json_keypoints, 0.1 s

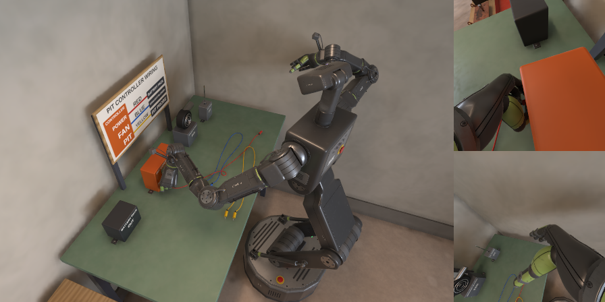R 341 -319 1250, 63 46 -62, 43 -88 -22, 96, tips 15 -12 123, 21 106 124, 4 106 125, -13 107 122, -28 104 102. L 542 415 848, 39 -13 -91, 48 -82 32, 0, tips 14 -36 106, 19 -56 108, 7 -45 63, -10 -43 55, -22 -42 50. Base. Camera -261 902 1963, 46 -55 -70, -76 -65 1
{"right": {"points": [265.0, -374.4, 1324.3, 315.7, -267.9, 1262.3, 365.5, -369.6, 1236.9], "thumb": [14.9, -12.0, 123.1], "index": [21.1, 105.6, 124.2], "middle": [3.9, 106.3, 125.3], "ring": [-12.5, 106.7, 121.6], "little": [-28.2, 104.3, 102.2]}, "left": {"points": [495.5, 430.4, 957.7, 546.6, 406.7, 851.2, 537.1, 423.1, 844.9], "thumb": [14.3, -35.6, 105.6], "index": [18.7, -56.0, 108.2], "middle": [6.5, -45.2, 63.1], "ring": [-10.4, -43.2, 55.3], "little": [-22.4, -42.3, 50.2]}, "base": [0.0, 0.0, 0.000]}

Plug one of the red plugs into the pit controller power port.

{"right": {"points": [266.1, -374.2, 1324.2, 316.7, -267.7, 1262.1, 366.5, -369.3, 1236.7]}, "left": {"points": [505.2, 433.1, 959.7, 557.4, 409.2, 853.8, 547.7, 426.0, 847.2], "thumb": [20.5, -58.2, 90.4], "index": [23.6, -32.3, 90.9], "middle": [6.6, -45.1, 63.2], "ring": [-10.5, -43.3, 55.0], "little": [-22.1, -42.4, 50.3]}}
